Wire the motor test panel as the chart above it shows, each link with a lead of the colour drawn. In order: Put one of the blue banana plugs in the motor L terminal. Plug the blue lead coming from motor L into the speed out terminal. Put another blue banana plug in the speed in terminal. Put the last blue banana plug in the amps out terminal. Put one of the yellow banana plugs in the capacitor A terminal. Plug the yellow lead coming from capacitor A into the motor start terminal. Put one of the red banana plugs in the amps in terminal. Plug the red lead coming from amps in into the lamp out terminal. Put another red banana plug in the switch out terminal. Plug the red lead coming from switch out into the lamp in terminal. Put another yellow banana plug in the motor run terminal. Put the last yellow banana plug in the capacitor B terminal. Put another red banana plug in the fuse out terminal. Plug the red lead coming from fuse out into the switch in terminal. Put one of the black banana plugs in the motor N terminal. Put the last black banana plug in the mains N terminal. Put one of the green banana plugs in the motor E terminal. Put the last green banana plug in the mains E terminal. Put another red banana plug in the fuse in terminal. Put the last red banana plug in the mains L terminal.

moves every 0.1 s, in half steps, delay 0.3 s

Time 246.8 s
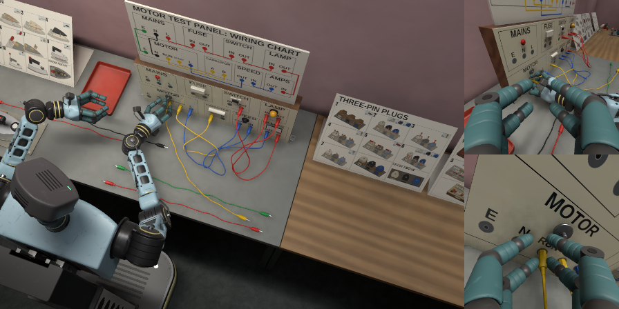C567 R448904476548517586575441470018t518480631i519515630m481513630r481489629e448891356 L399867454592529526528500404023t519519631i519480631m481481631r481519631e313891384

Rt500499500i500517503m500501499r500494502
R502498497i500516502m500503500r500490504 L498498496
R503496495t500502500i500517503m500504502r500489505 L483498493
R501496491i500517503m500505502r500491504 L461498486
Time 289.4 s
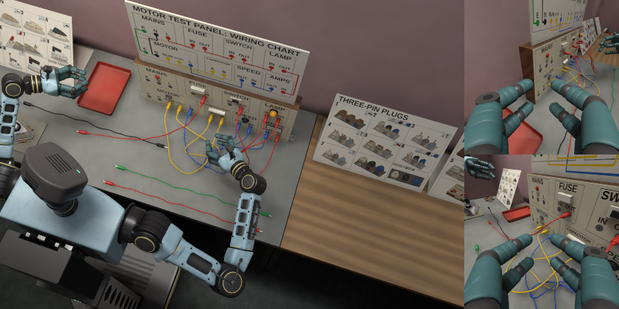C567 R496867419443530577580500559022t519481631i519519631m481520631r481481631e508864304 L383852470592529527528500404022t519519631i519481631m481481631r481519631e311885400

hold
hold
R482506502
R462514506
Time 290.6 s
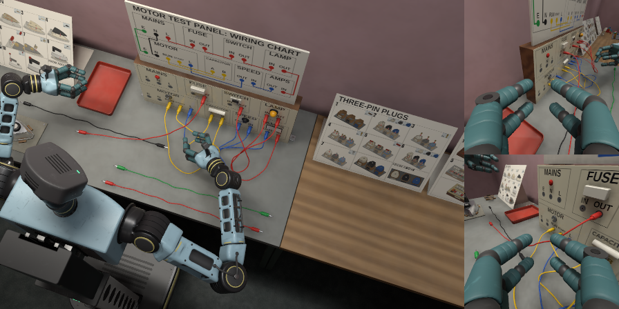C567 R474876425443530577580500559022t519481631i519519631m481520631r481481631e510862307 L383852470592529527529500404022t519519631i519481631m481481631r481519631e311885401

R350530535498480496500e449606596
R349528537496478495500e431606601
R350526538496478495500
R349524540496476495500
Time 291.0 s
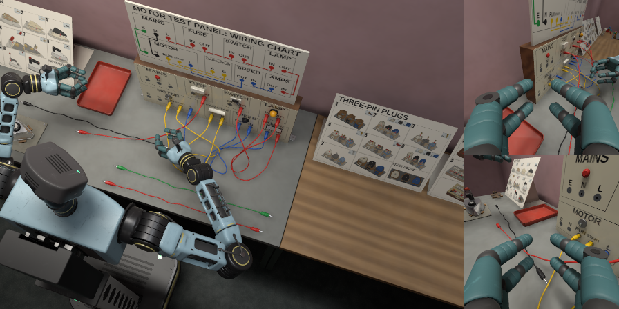C567 R449883431439531573577500564022t519481631i519519631m481520631r481481631e512866320 L383852470592530527529500404022t519519631i519481631m481481631r481519631e311885400

R349522537496472495500
R350522538494470494500
R352522536494470494500
R353526537496468492500
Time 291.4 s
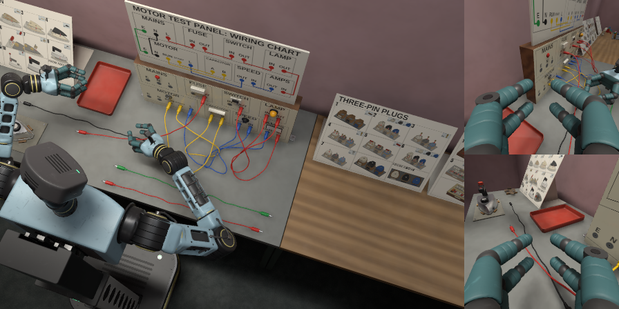C567 R423888438431534564568500573022t519481631i519519631m481520631r481481631e499883338 L383852470592530527529500404022t519519631i519481631m481481631r481519631e311885400

R353530537496466492500
R357536535496466492500
R374546532497472493500
R397552526499480494500
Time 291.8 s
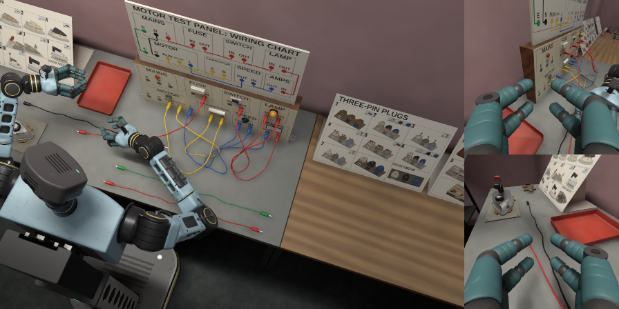C567 R397892445422538550554500584022t519481631i519519631m481520631r481481631e484888357 L383852470592529527529500404022t519519631i519481631m481481631r481519631e311885400

R431550517501488496500
R461542508
R484528502
hold
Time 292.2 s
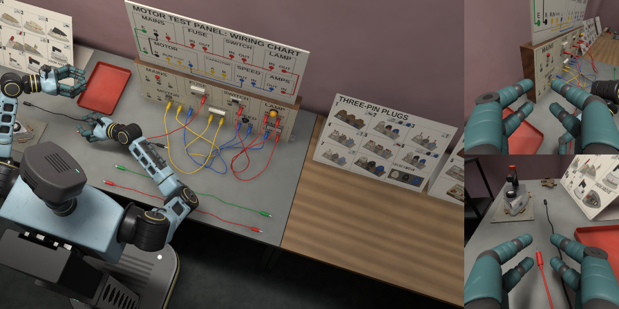C567 R376899450416541535539501592022t519481631i519519631m481520631r481481631e468886372 L383852470592529527529500404022t519519631i519481631m481481631r481519631e311885400

hold
hold
hold
hold
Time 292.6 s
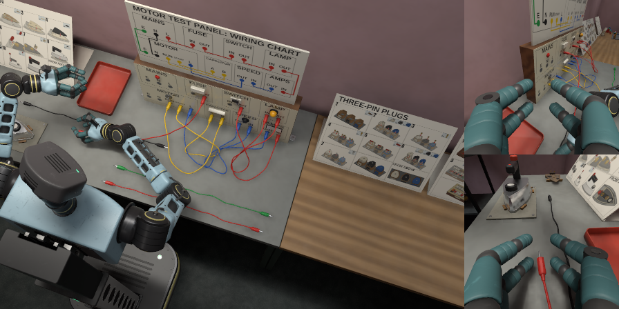C567 R369906452415542532535500594022t519481631i519519631m481520631r481481631e463886373 L383852470592529527529500404022t519519631i519481631m481481631r481519631e311885400

hold
R502496497
hold
R504498498
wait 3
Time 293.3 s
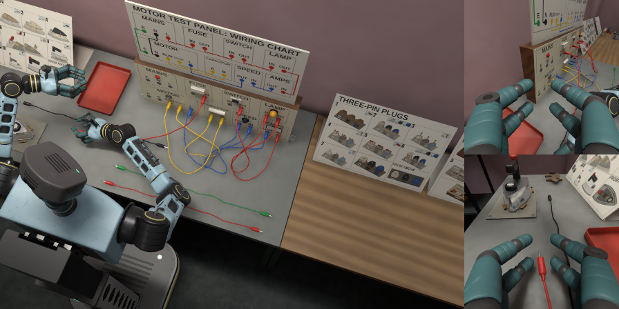C567 R369906452416543532536500593022t519481631i519519631m481520631r481481631e463886373 L383852470592529527529500404022t519519631i519481631m481481631r481519631e311885400

R502508497
R502518497499502502500t500506498i500490497m500490497r500509497
R502528497t500502500i500498500m500497500r500502500
R502530497t500509497i500486495m500486495r500513495
R502526497t500498501i500502501m500502501r500498501
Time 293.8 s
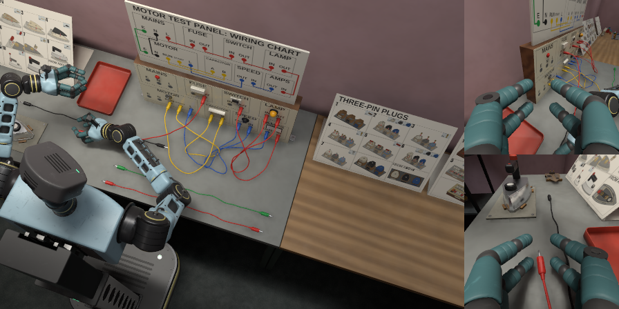C567 R370906452416543532536500593022t519481631i519519631m481520631r481481631e463886373 L383852470592529527529500404022t519519631i519481631m481481631r481519631e311885400

R501520498t500499501i500503501
Rt500496502m500507503r500494503
Rm500505502
Rm500502501
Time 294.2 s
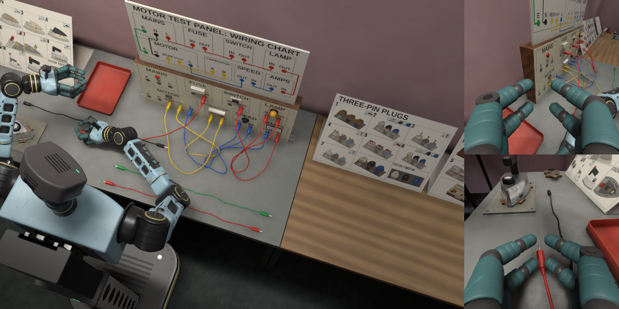C567 R370911452415542533536501593007t519487629i519510629m481511628r481489628e462887372 L383852470592529527529500404022t519519631i519481631m481481631r481519631e311885400

Rt500505500i500496501m500497501r500504500
Rm500496500r500505500
Rt500505500m500496500
Rt500505500i500495500m500495500r500505500
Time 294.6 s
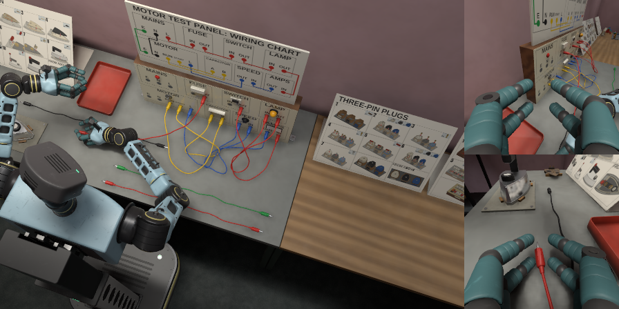C567 R370913452415542533536501593017t519483631i519516631m481516631r481483631e462888372 L383852470592529527529500404022t519519631i519481631m481481631r481519631e311885400

Rt500505500i500494500m500494500r500501500
Rt500505500i500494500m500499500
Rt500505500i500494500m500500499
Rt500503499i500495498m500492497r500507498
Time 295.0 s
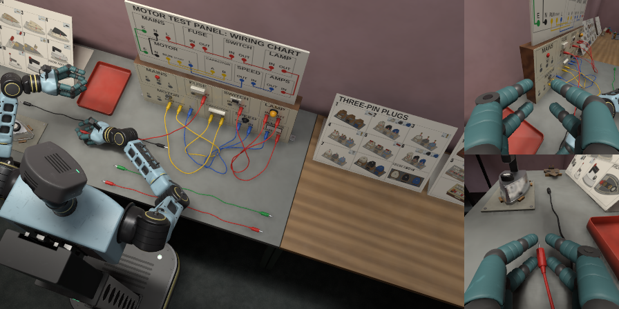C567 R370913452416542533536500593007t518489631i519512631m481514631r481487631e462888372 L383852470592529527529500404022t519519631i519481631m481481631r481519631e311885400

Rt500506496i500490494m500486494r500514494
Rt500503497i500493496m500488496r500511496
Rt500500499i500499498m500493498r500506498
Rt500497501i500504501m500496500r500502500
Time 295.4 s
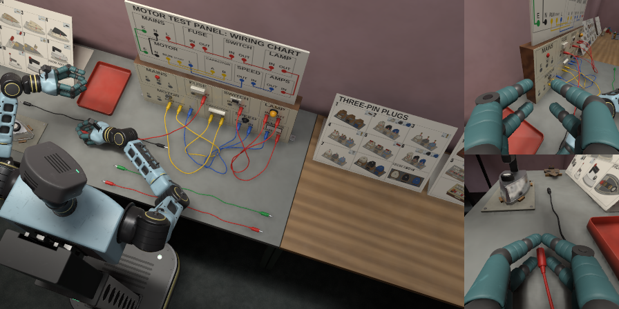C567 R370913452416542533536500593000t518493631i519507632m481514631r481487631e462888372 L383852470592529527529500404022t519519631i519481631m481481631r481519631e311885400

Rt500497501
hold
Rm500495499r500504499
Rr500505498
R502498497m500494498r500506498
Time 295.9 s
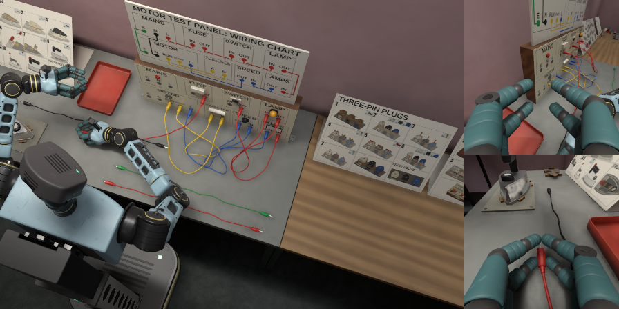C567 R370913452416542533536500593000t518492631i519508631m481513632r481488632e462888372 L383852470592529527529500404022t519519631i519481631m481481631r481519631e311885400

R505482496
R513460494502502501500m500493498r500507498
R540434490507512500500m500493497
R567418482513522499500m500492497r500508498
R589420477520536494500r500508497
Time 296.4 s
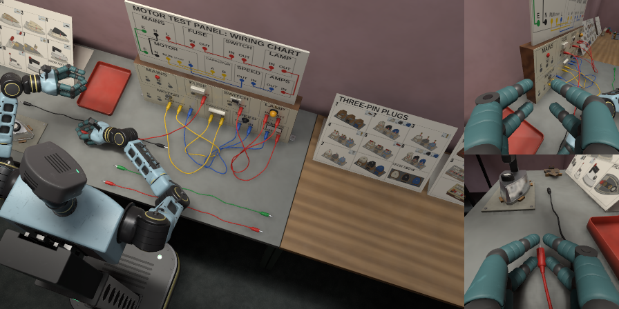C567 R370912452416542533536501593003t518490631i519509631m481513632r481487632e462888372 L383852470592529527529500404022t519519631i519481631m481481631r481519631e311885400

R599428474527546492500m500492497r500509497
R601438473531554489500m500491497
R603444474532556488500r500510496
R606450477532558485500m500490496
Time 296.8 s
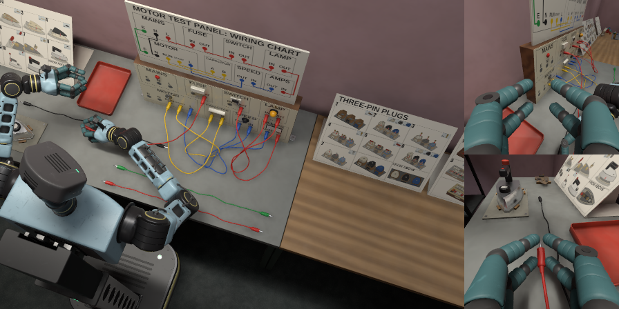C567 R380900450421541545547494588003t518490631i519509631m481512632r481487632e471889366 L383852470592529527528500404022t519519631i519481631m481481631r481519631e311885400

R610456479529558481500r500511496
R611462480526560479500r500511495
R611464480525560476500m500489496r500512495
R613466481522560474500e451516425
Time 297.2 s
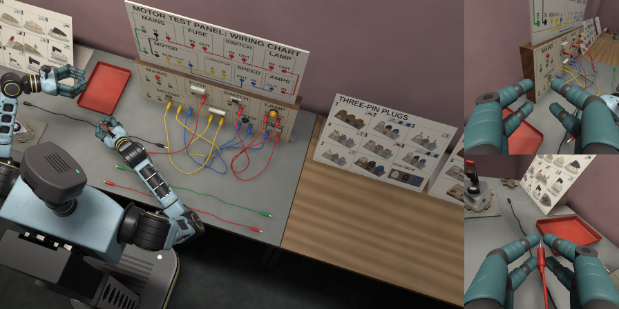C567 R398890446442536574570476567003t518490631i519509631m481512632r481488632e475895349 L383852470592529527528500404022t519519631i519481631m481481631r481519631e311885400

R615466482519560472500m500489495r500513495e452510438
R618468484517560471500m500488495r500513494e455506451
R621470484515560469500r500514494e458504463
R624472486513560470500e464502474
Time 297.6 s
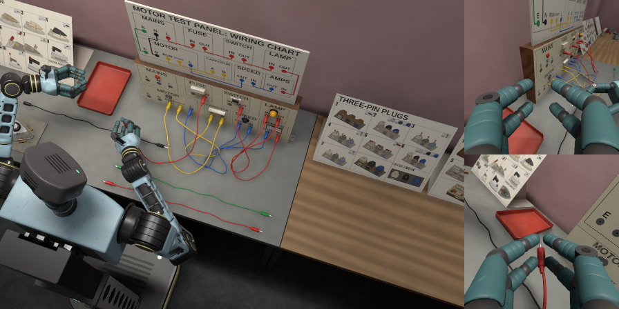C567 R418884444475529592583458536003t518490631i519510631m481512632r481488632e468899333 L383852470592529527528500404022t519519631i519481631m481481631r481519631e311885400

R629472487508558469500m500487495e474502488
R636474489505554470500m500487494r500515493e486502500
R643474491503550473500e500502507
R651476492502540479500m500486494e526498505
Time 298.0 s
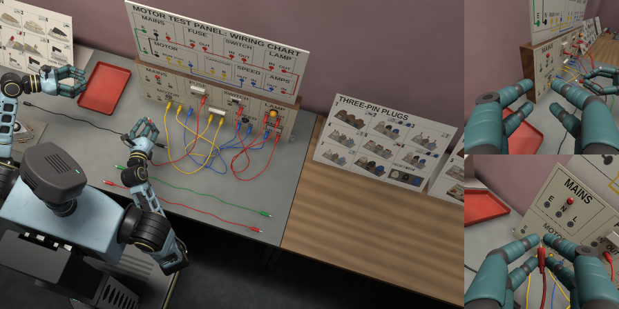C567 R439878442512521597581441503003t518490631i519510631m481512632r481488632e463900326 L383852470592529527528500404022t519519631i519481631m481481631r481519631e311885401

R658476494500528486500r500516493e552490501
R664480495501516491500m500485494e575484495
R665484501e588476491
R653494512m500485493r500517492e583474497
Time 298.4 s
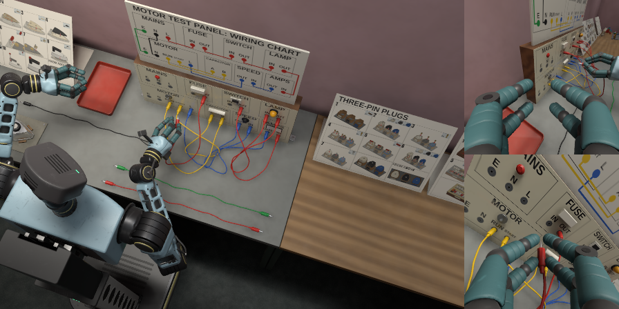C567 R463874440542514590568430480003t518490631i519509631m481512632r481488632e463900326 L383852470592529527529500404022t519519631i519481631m481481631r481519631e311885401

R630502524m500484493e569474507
R593512530500502500500
R556514527r500518492
R527512518m500483493
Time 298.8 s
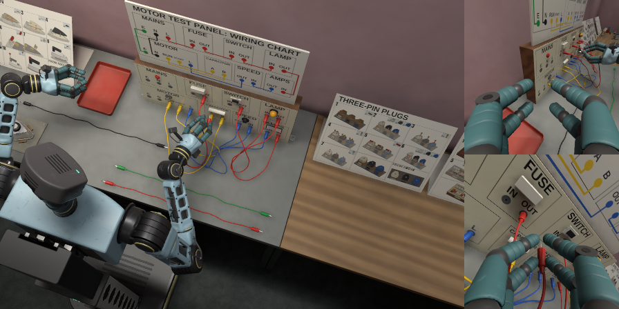C567 R491871441548512587564427475003t518490631i519509631m481512632r481488632e477896325 L383852470592529527529500404022t519519631i519481631m481481631r481519631e311885401

Rm500483492r500518491
Rm500482492r500519491
hold
hold
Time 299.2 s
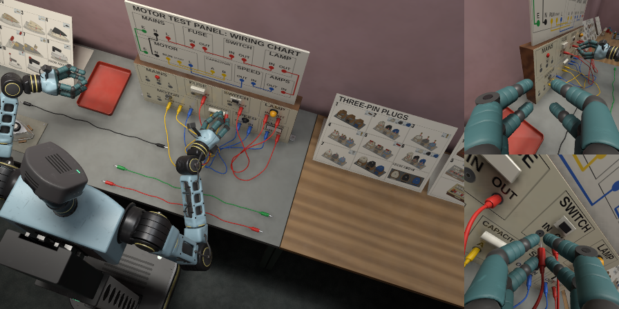C567 R503873446548512587564428475003t518490631i519509631m481512632r481488632e483894327 L383852470592529527529500404022t519519631i519481631m481481631r481519631e311885400

Rm500481492r500520491
hold
R498500499m500481491r500520490
Rm500480491r500521490
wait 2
R503498507498500499500m500480490r500522489
